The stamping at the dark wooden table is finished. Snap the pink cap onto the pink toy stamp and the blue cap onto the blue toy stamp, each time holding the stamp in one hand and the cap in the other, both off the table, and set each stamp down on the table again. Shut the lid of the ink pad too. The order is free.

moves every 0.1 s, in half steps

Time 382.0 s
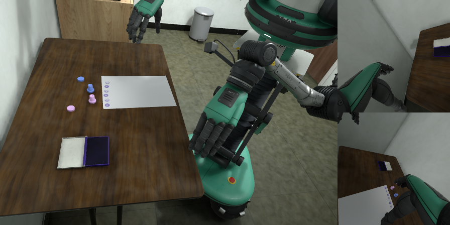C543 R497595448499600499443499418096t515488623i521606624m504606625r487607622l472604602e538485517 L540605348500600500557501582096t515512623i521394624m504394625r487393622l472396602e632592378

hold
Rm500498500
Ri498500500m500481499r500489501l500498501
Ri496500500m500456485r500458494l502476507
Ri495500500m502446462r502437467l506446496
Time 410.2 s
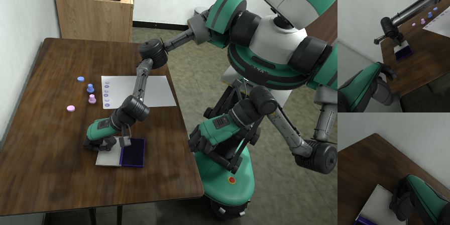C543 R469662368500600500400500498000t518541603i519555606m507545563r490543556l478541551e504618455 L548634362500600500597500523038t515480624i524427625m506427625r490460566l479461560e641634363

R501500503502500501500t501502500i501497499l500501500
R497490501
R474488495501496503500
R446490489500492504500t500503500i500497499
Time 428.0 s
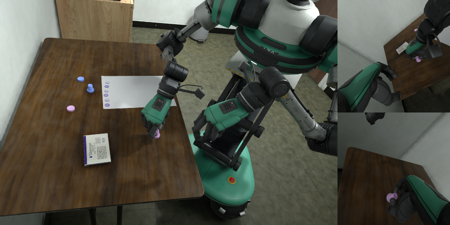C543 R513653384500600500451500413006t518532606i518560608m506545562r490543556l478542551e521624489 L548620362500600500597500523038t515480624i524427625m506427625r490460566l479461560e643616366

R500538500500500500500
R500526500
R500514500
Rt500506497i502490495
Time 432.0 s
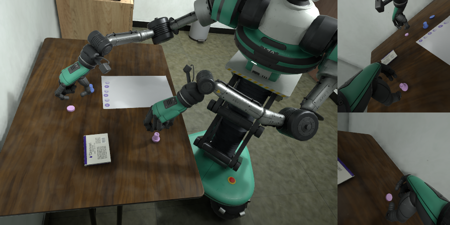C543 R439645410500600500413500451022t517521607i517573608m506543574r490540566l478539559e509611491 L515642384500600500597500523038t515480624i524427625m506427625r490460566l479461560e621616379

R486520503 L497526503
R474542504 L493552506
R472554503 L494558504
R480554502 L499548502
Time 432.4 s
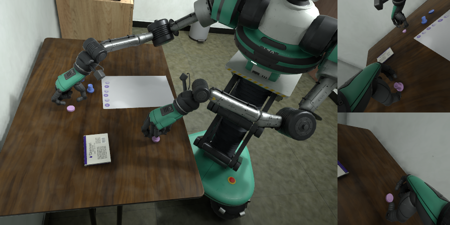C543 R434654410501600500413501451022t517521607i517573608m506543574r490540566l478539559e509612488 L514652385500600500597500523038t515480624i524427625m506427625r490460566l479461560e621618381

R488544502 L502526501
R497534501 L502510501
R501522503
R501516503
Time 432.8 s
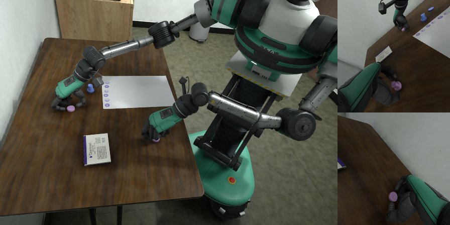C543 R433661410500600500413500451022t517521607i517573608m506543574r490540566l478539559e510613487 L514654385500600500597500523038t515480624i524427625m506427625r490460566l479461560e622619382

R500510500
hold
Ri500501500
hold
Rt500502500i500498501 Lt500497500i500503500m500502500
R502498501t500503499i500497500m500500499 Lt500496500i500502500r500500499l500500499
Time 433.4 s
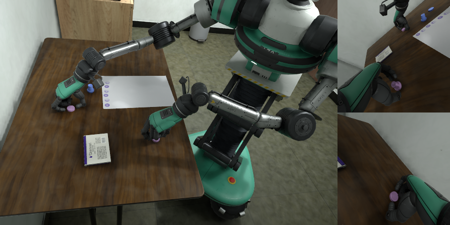C543 R433662410500600500413500451021t517522607i517572607m506543574r490540566l478539559e511614487 L514654385500600500597500523036t515479624i524428625m506428625r490460566l479461560e622619382

Rt500507498i501494498m500500497r500500497l501500498 Lt500498500i500502500r499500500
R500498500t501513496i502489496 Lt500494500i500506500m501507500
Rt502517494i503485493m500500497r500500497l501500497 Lt500490500i500512500m501512500l501500500
Rt501515495i502487495m500500497r500500497 Lt500489500i500511500
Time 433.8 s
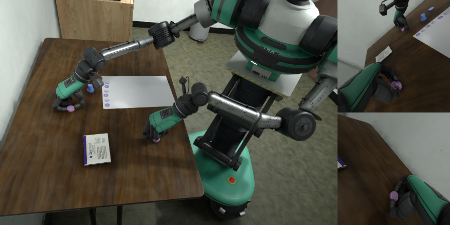C543 R433661410500600500413500451012t518528605i518566606m506543571r490540563l479540557e511613487 L514654385500600500597500523018t515470624i524437626m507438626r489460566l479461559e622619382

Rt501516494i502486494m500500497r500500497l500500498 Lt500496499i499503499m500502499r501500499
Ri502484493m500500497r500500497l500500498 Lt500502500i500502500m499501500r501500500
Rt502516492i503483492m500500497r500500497l500500498 Lt500496499i500503499m499504499r500500499
Rt502515493i503484493m500500497l500501498 Lt501489497i499507498m499508498r500500497l500500498
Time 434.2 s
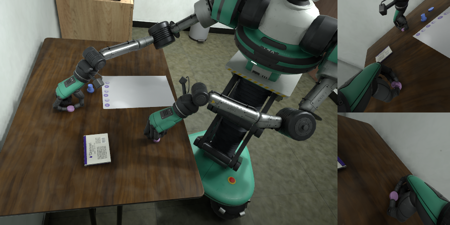C543 R433661410500600500413500451011t517529606i517566607m506543567r490540560l479540554e511613487 L514654385500600500597500523014t515469624i524441625m506440625r490460566l479461559e622619382

Rt501514493i503486494m500500497r500501498l500501498 Lt501483494i498508497m500509496
Rt501513494i503487494r500501498l500501498 Lt501485495r500500497l501500497
Rt501512495i502488495m500501498l500501498 Lt500491498i499505499m500506498r500500497
Rt501510495i501489495r499501499 Lr500500497l501499498
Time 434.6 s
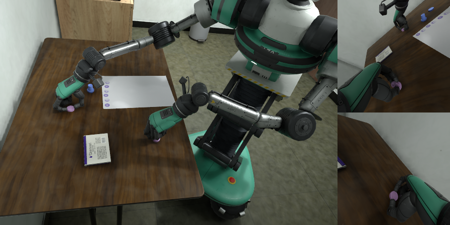C543 R433661410500600500413500451011t518529606i518566607m506544564r490541557l478541552e511613487 L514654385500600500597500523011t515467624i523442625m506441625r490460562l479461556e622619382

Rt500510496m500501499l500501499 Lr500500497l500500498
R500496500498500499500t500509496i501491496r500501499 L500494500502498501500i500504499m500505498r500500497l500500498
R499474502492498494500t500508496r500502499 L501472498508496506500t500491497i500503499m500504498l500500498
R499450502483496488500 L502450496518494510500t500492498r500499498l500499498
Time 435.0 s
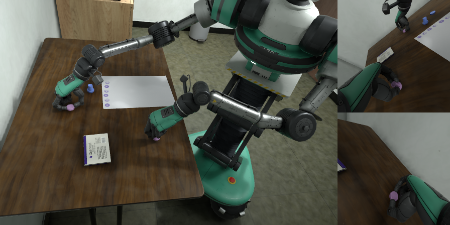C543 R433658410503600496413501450012t517529606i518566607m506545563r490543556l478542551e510613487 L514651385497600504597502525011t515467624i524442625m506441625r490460558l479460553e622619382

R507438499477496483500 L507442490525492513500t500493498i499502499
R523444492476496481500t501508497i501492497e493488521 L509448484528492516500t500494498l500499499
R541454481475496478500 L510462476530490517500m500504498r499499499l500499499e528506486
R555464474473496477500 L511472470531490518500t500493498e533502479
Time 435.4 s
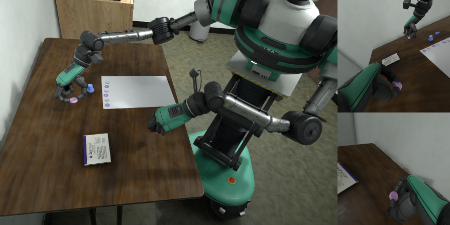C543 R438648408515597481415503447012t517528606i517566607m506545563r490543556l478542551e510611492 L515641383487597521595506531011t515468624i523442625m506441625r490459557l478459552e627620379

R564472469471496477500t500507497 L512478466531490518500t500491498i500503499m500505498r500499499l500499499e538500473
R565472469471494477500i501493497 L514478467531490518500t500490497i500504499r500498499e540498472
R565472469471494477500 L514478467531490518500e540498474
R565472469471496477500 L512478466531490518500e538498477
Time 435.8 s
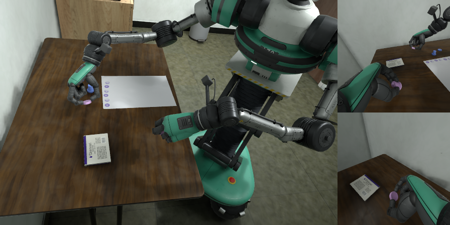C543 R453641401531587462418505443012t517528606i517566607m506545563r490543556l478542551e514615495 L517636376472587541591510539011t515467624i524442625m507440625r490457556l478458551e635620374

R565474469471496477500 L512480466531490518500t500491498e533504488
R564472469471494477500 L512480466531490518500e530510500
R564472469471494477500 L514480467531490518500t500492498i499503499
R566474468471496477500 L513482469533490519500t501493498
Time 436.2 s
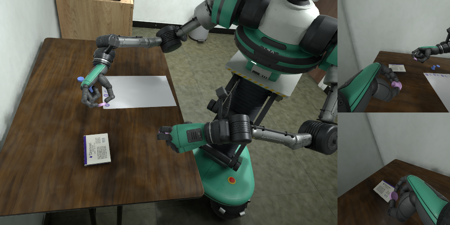C543 R469634393548568445421506439012t517528606i517566607m506545563r490543556l478542551e520621495 L520631369457569559586512550011t515467624i524442625m507441625r490457556l478458551e641622373

R566474468470496478500 L513482469531490518500i499502499m499504498
R566474468470494478500 L513482469531490518500t500494498
R566474468471494477500 L513480471531490518500
R566474468471494477500 L513482471531488518500
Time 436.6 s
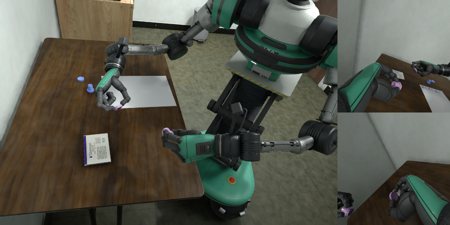C543 R483628385560547435424505435012t517528606i517566607m506545563r490543556l478542551e527627493 L522626363444547568580510559011t515467624i523442625m506441625r490457556l478458551e645625376

R567474466471494477500 L513482471531488518500t500491497i500503499m500505498
R567474466471496477500 L513482471531490518500t501490497i499504499
R567474466470496478500 L513480471531490518500e508510512
R565478465472496479500 L509482473531490518500t501490497m500506497e506508511
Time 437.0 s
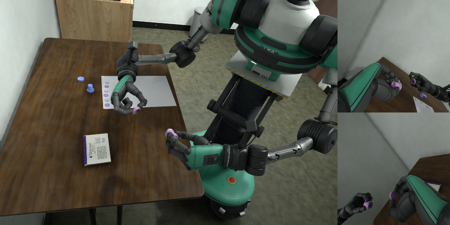C543 R497622378568522430428503431012t517528606i517566607m506545563r490543556l478542551e537633489 L524621357434523572574506567011t515467624i523442625m506441625r490457556l478458551e646628379

R562482461474494480500 L498488490530490517500i499505498e502508512
R559488460477494482500 L483492508526492516500e496508514
R550496460480496485500 L470498524520494513500e491506511
R539500465485498489500e527508477 L467500531516494509500e490504509
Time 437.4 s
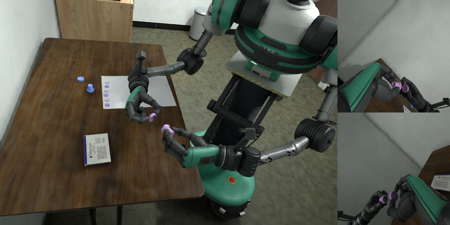C543 R509619370572502430430500428012t517528606i517566607m506545563r490543556l478542551e547637483 L520619359429503570570501571010t515467624i523442625m506441625r490457556l478458551e646629382

R522500479492500494500e511502490 L477500523509496504500e493502506
Le497500503
hold
R500500500
hold
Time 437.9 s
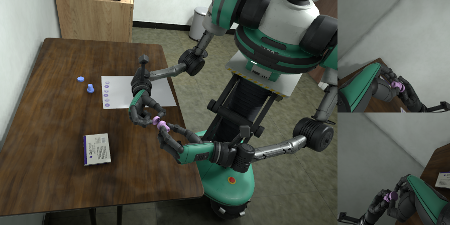C543 R511619368572500430430500428012t517528606i517566607m506545563r490543556l478542551e548638482 L518619361428501570570500572010t515467624i523442625m506441625r490457556l478458551e645629382

hold
R503498499502500501500 L498500504e503496493
R503498497 L498500506498500499500e506494487
R503498497502500501500 L496498505e506492485
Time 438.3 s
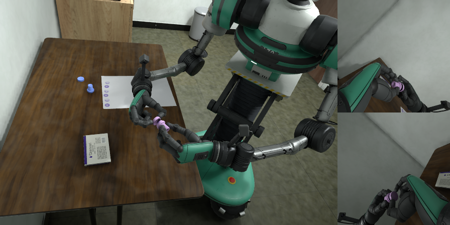C543 R511619367571501430430500429012t517528606i517566607m506545563r490543556l478542551e548638482 L518619361428501570570500572010t515467624i523442625m506441625r490457556l478458551e645629381

R504498495 Le505494489
R504498495 L497498503t500490497i500504499m500506498
R506500496t500508497i502491496 L496500505
R506500496t501514494i503486493r500500501e496500505 L495500507
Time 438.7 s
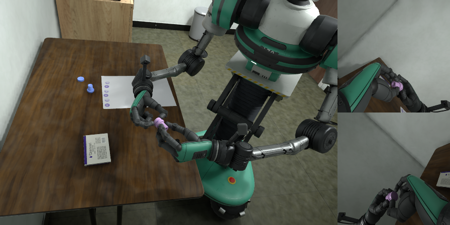C543 R512619366572501430430500428012t517528606i518566607m506545563r490543556l478542551e548638481 L517619362428501570570500572010t515467624i524442625m506441625r490457556l478458551e646628380

R506500496t501517492i503484491e491498507 L495500507
R507498494t502518492i503482490 L494500508
R508498492t502519492r500500499 L492498508t500488497i499505499m500507497
R510498491 L491500511t500487496i498506498m500508497
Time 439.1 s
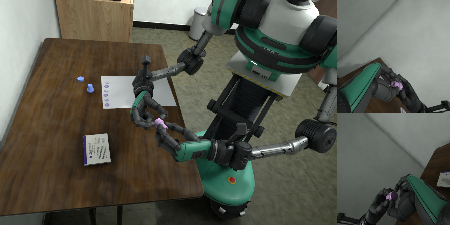C543 R512619366571501430430500429012t517528606i518566607m506545563r490543556l478542551e547637482 L516619362428501569569500572010t515467624i524443625m506441625r490457556l478458551e645628380

R513498490 L489500515t501486496
R513498490 L491500516t501487496
R515500491 L489498515m499506498
R512500492t502518493i503484493 Lt500488496i499506498
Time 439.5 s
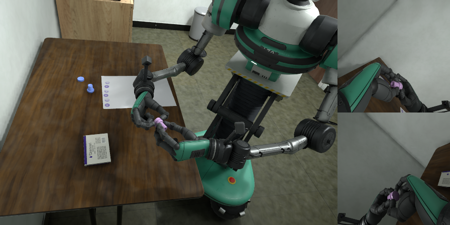C543 R513619365571501430430500429010t517529605i518565605m506545563r490543556l478542551e547637482 L515620363428502569569500572010t515467624i523442625m506441625r490457556l478458551e645628380

L493498512
Lt501487496
Lt503486496m500508498
Lt503485495m500508497
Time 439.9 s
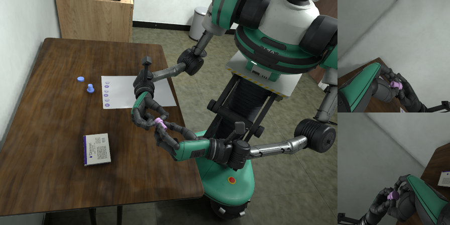C543 R513619365571501430430501429010t516530605i521565605m506545563r490543556l478542551e547637482 L515619363428501569569500572010t513467624i524443625m506441625r490457556l478458551e645628380

R512498492 L492500514i499506497
R513498490 L491500516
R516498489 L490500518
hold
L489500519
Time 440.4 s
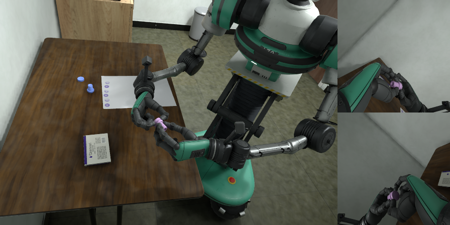C543 R513619365571501429429501429010t516530605i521565605m506545563r490543556l478542551e547637482 L515619363427501569569500573010t513467623i524442624m506440624r490457556l478458551e645628380

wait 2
R511500494 L494500515
R508500497t503516494i500485495 L498500510
R504500500t503514495i499488496 L499500506
R502500501t502512496i499489497 L500498504
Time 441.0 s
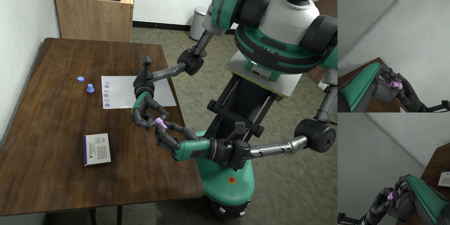C543 R513619365571501430430501429010t516530605i520565606m506545563r490543556l478542551e547637482 L516620363428502569569500572010t514467623i524442625m506441625r490457556l478458551e645628380

R502500501t502510496i500490497 L501498503
Rt501509496i501491497 L499498502500500500500
Rt501508497i502492498
Rt500507497i501493498
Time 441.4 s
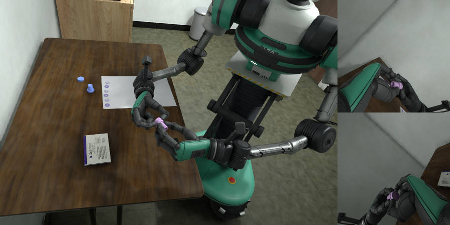C543 R513619366571501430430500429011t517529606i518565607m506545563r490543556l478542551e547637482 L516620363428502569569500572010t515467623i524442625m506441625r490457556l478458551e645628380

Rt500505498i501495498
Rt500502499i500498499
Rt500499500i499500500 Lt500484495i498507498
Ri500501500
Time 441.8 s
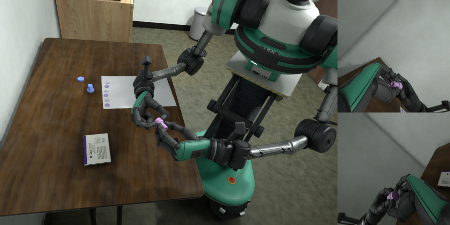C543 R513619365571501430430500429012t517529606i517566607m506545563r490543556l478542551e547637482 L516620363428502569569500572010t515467623i524442625m506441625r490457556l478458551e645628380

Rt500498500i500501500
Rt500497500i500502500
Rt499494501i499505500m500500502r500499501l500499501
Rt499495500i499505501m500499506r500499502 Lt499490498i499504499m500506498
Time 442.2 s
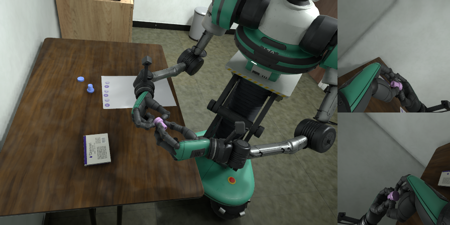C543 R513619365572501430430500428017t517525607i517569607m506545563r490543556l478542551e547637482 L516619363428501569569500572010t515466623i523442625m506441625r490457556l478458551e645628380

Rt500497500i500503501m500500506r500498506l501498505
Rm500500506r500499504l501499503 Lt499490497
R497498503t500497500i500502500m500500505r500497504l501499506 Lt499491497i500503499
R486498513t499493502i498507502m500499504r500498503 Lt499493498i500502499m500505498
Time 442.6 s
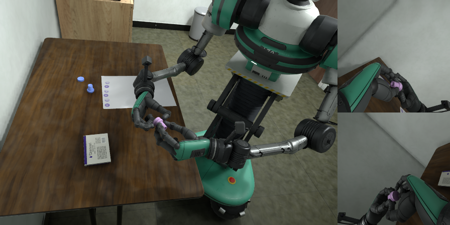C543 R513619365572501430430500428022t517521606i517573608m506544571r490540561l479540556e547637482 L516619363428501569569500572011t513467624i524443625m506440626r490457556l478458551e645628380

R477498523498502499500r500499503l500499504 Lt500494498
R476498525497502497500i499504501m500500501 Lt500495498i500501499
R481498520495502496500m500500501r500501501 Lt500494498i500501500r500500501l501500501
R489498510r500501501 Lt500492498
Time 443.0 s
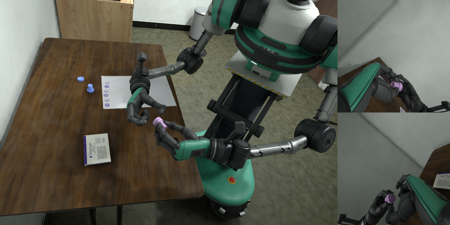C543 R509619370571499429429500429031t516515608i515579609m506543574r490539564l478539559e547637484 L516619363428502569569500572011t513468624i524443625m507440626r490457556l478458551e645628380

Rr500501501 Lt500489497i499503499m499507497
Li499504499r500500499
Rr500500501 Ll500500499
Li499503499
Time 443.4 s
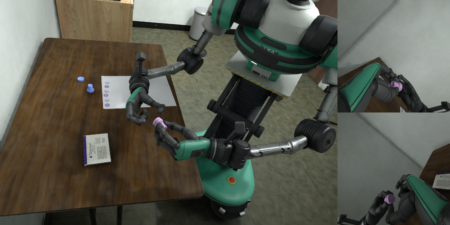C543 R508619370570498429429500429031t516515608i516579609m506543574r490540565l478539560e547637484 L516619363428501569569500572011t513467624i524443625m506440625r490457557l479458552e645628380

Rt501498503i500503505m500500504
Rt502491511i502512513m499502521
Rt500482515i504520514m498523542
Rt499478510i505520508m500555543
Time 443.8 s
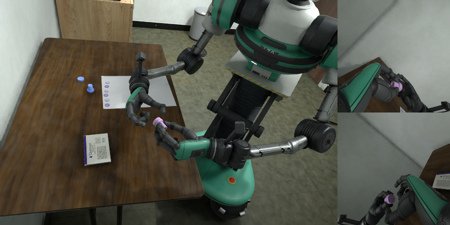C543 R508619370570498429429500429050t517505620i517593622m505547599r490540566l478539560e547637484 L516619363428501569569500572011t513467624i523443625m506440625r490457556l478458551e645628380

Rt498483503i505509503m501553527
Rt500492500i504502501m502536508
Rt499496500i503502500m501517500
hold
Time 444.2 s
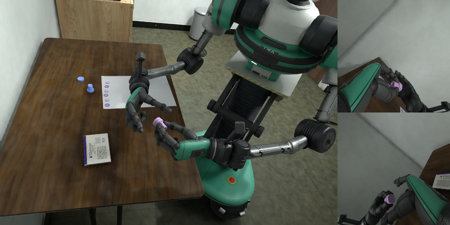C543 R508619370570498429429500429096t516489623i523604625m506603626r490540566l478539560e547637484 L516619363428501569569500572011t513467624i523443625m506440625r490457556l478458551e645628380

hold
R503498499t500507502i500497501m500498500
R506496496t500513502i500491501m500491500
Rt500516501i500488500m500488500
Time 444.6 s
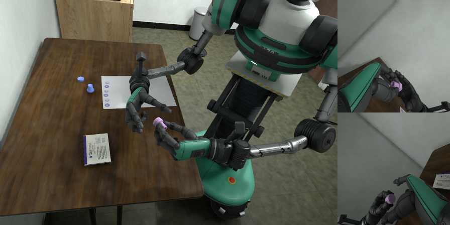C543 R508618370570498429429500429096t515491624i523603625m506605626r490540566l478539560e547637484 L516619363428502569569500572011t513467624i523443625m506440625r490457556l478458551e645628380

Ri500490500m500489500
Rt500509500i500491500m500489500
Rt500511500i500489500m500488500
Rt500514500i500490500m500488500
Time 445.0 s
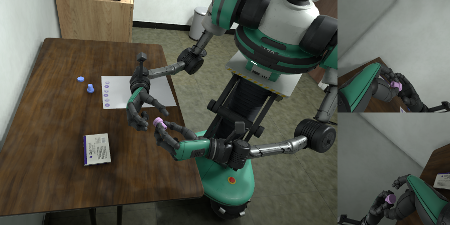C543 R509618370570498429429500429062t515509625i523585626m506587626r490540566l478539560e547637484 L516619363428501569569500572011t513467624i523443625m506440625r490457556l478458551e645628380

Rt500511500i501491500m500488500
Rt500508500i501489500m500488500
Rt500506499i500496499m500496499r500500499l501500499
Rt500499500i500497500m500498500r499500500l501500500
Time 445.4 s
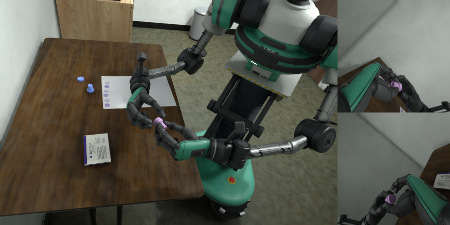C543 R509618370570498429429500429037t515522624i524573626m506573625r490540566l479539559e547637484 L516619363428501569569500572011t513467624i523443625m506440625r490457556l478458551e645628380

Rt500500499i500497500m500498500
Rt501511498i499491499m500492499r500501499l500501499
Rt500501500i500498500m500498500r500501500l500501500 Lt500491497i500502499
Rt500505499i500498499m500497499
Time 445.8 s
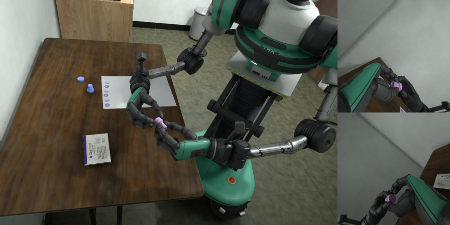C543 R509618370570498429429500429026t516527623i523568625m506569625r490541565l479540559e547637484 L516619363428501569569500572011t513467624i524443625m506440625r490457556l478458551e645628380

Rt499498501i500498500m500498500r500500501l500499501
Rt500502501i500496500m500496500 Lt501489497i499503499m500508496
Rm500496501 Lt501488497i499504499m500509496
Rt500500501i500501500m500500501 Lt501487496
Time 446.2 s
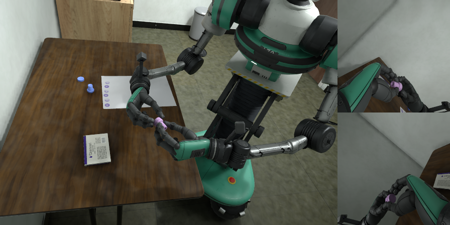C543 R509618370570498429429500429025t515526624i524566625m506566625r490540566l478539560e547637484 L516619363428501569569500572011t513467624i524443625m506440625r490457556l478458551e645628380

Rt501511497i499495499m500495498r500500499l501501499 Lt501486496m500509496
Rt502521493i499491497m500491496r500500497l501500497 Lt501487496
Ri499490497m500490496l501500497
Rt501513496i500495499m500493498r500500497l501500497
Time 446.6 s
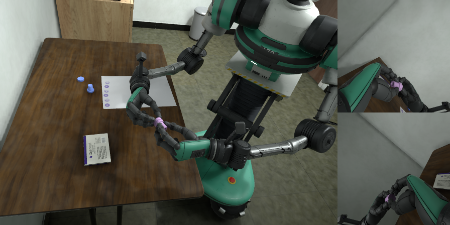C543 R509618370570498429429500430013t516534623i523561624m506564624r490540564l479539558e547637484 L516619363428502569569500572010t513467624i524443625m507440625r490457556l478458551e645628380

Rt501511497r500500497l501500497 Lt500489497i499503499
Rt500508498i500499500m499495498
Rt500504499i500501500m499496499r500500497l500500498
Rl500500498 Lt500489497m499508497
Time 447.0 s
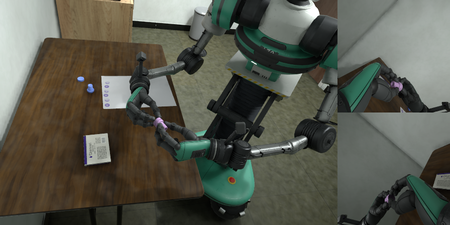C543 R508618370570498429429500430011t516535623i523558623m506563624r490540560l479539554e547637484 L516619363428501569569500572010t513467624i523443625m507441625r490457556l478458551e645628380

R504500495t501512496i499497499m500493498r500501498l500501498 L498500506t500490497i500502500
R507500494t501518493i499494498m500490496r500501498 L495500507
Rl500501499 L494500508
R509498493t502520492i499494498r499501499l500501499 L493498512t500491497i500501499
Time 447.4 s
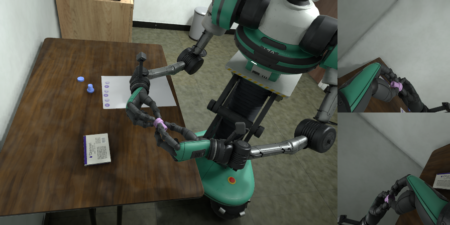C543 R508618370570498429429500430011t515535623i523558623m506563624r490541558l479540552e547637484 L516619363428501569569500572010t513467624i524444625m506441625r490457556l478458551e645628380

R512498492m500489496 L492498514m500507497
R513498490t503522491i499493498r500501499l500501500 L492500514t501492498
R514500488t503523490i499493497m499488495r500501499 L491500516t501488497i499502500m500508497
R516500489 L488500517t501485496i499503500m500509496
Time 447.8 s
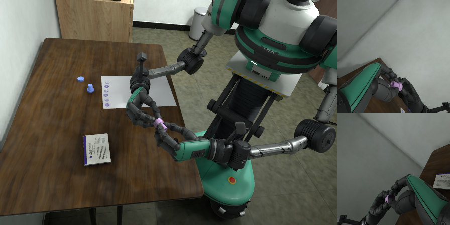C543 R508618370570498429429500430011t515535623i523558623m506563624r490542557l478541552e547637484 L516619363427502569569500573010t513468624i524444624m506441625r490457556l478458551e645628380

R516498489t503525489i498492497m499487495 Lt502484495i499503499
hold
Rt504526488r500501499l500500499 Lt503486496i499505498m499507497
hold
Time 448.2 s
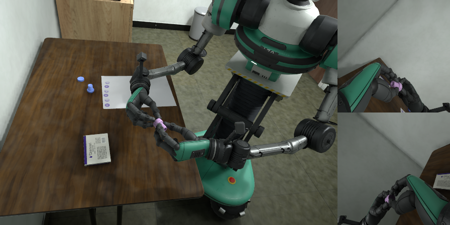C543 R508618369570498428428500430010t515535623i523558623m505563624r490542557l478541552e547637484 L515619363427501569569500573010t513467624i524443624m507441625r490457556l478458551e645628380

R515500491 Lt503485495i499506498m499508497
R511500496 L496500514
R506500501 L501498509
R501500503 L503498503
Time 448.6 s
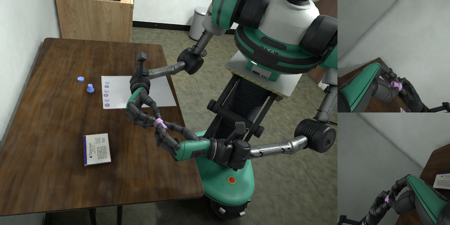C543 R509618370570498429429500430010t515535623i523558624m505563624r490543556l478541551e547637484 L516620363427502569569500573010t514467624i524443624m506441625r490457556l478458551e645628380

R498500504 L504498500
R497500503 Lt502487496i499505498m500507497
Lt501489497i499504499
Lt501488496i498505498
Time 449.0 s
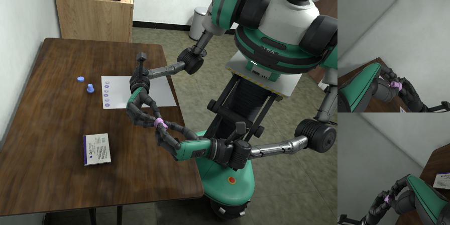C543 R509618370571498429429500429010t516535623i523558624m505563625r490543556l478541551e547637484 L516619363428502569569500572010t514467624i524443625m506440625r490457556l478458551e645628380

R497498503 Lt501486496i498506498m500508497
Rt503524489i499491496
Rt502517494i499495498m500490496r500499502l500499501
Rt500503499i500502500m501498499r500498506l501499503 L502500496t501487496
